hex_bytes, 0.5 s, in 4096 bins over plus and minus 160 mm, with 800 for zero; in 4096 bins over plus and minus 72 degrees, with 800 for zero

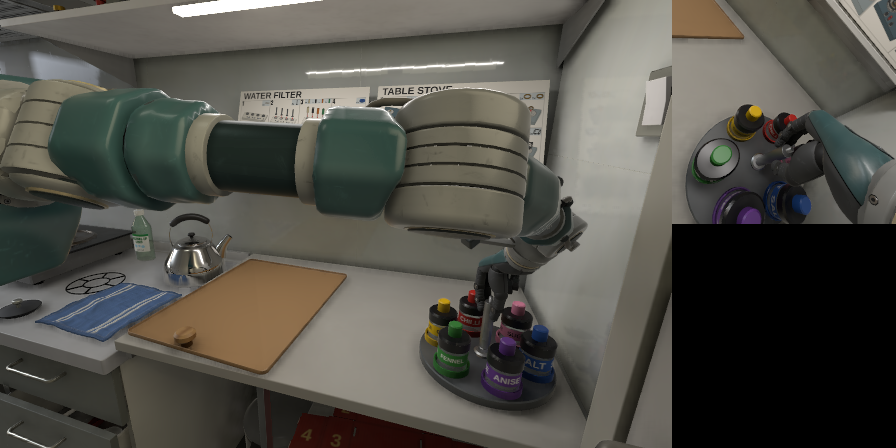R 296 323 563, -1 100 0, 4 0 100, 19, tips 15 28 124, 24 61 126, 7 63 125, -10 40 60, -21 40 55. Base. Camera 1303, 0 27 96, 100 0 0

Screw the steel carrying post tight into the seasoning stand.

8028087F7802806678BDF7FF80E8008008277FF8008158018017FF8287FC7FF81F800800800
